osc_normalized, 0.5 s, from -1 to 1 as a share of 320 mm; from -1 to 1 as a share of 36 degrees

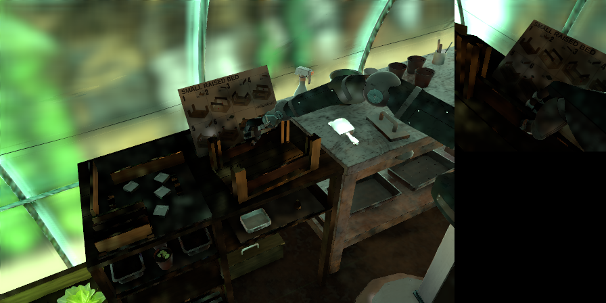R 569 -591 72, 28 1 -96, 36 -93 10, 7, tips 15 34 123, 24 58 124, 5 54 125. Base. Camera 804 502 908, -10 -78 -62, -98 20 -10

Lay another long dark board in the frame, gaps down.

[-0.003, -0.002, -0.017, 0.000, 0.000, 0.000, 0.87, -0.001, -0.047, 0.016, 0.001, 0.011, 0.004, -0.001, 0.036, 0.015, 0.000, 0.000, 0.000]
